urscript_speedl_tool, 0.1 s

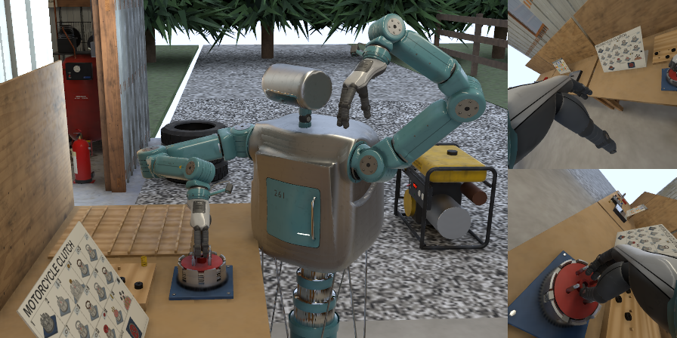R -141 675 1533, -1 100 0, -1 0 -100, 26, tips 15 26 125, 24 67 125, 6 67 125. L 237 280 1400, 0 100 0, 63 0 78, 96, tips 15 12 123, 21 -106 124, 4 -106 125. Base. Camera 776, 0 28 96, 100 0 0

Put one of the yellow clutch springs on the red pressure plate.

speedl(in_tool([-0.005, 0.002, -0.084, 0.00, 0.00, 0.00]), a=5) # right
rq_move(187) # right
set_thumb([0.000, 0.000, 0.000]) # right
set_index([0.000, 0.000, 0.000]) # right
set_middle([0.000, 0.000, 0.000]) # right
speedl(in_tool([0.000, 0.000, 0.000, 0.00, 0.00, 0.00]), a=5) # left
rq_move(0) # left
set_thumb([0.000, 0.000, 0.000]) # left
set_index([0.000, 0.000, 0.000]) # left
set_middle([0.000, 0.000, 0.000]) # left
set_base([0.000, 0.000, 0.00])
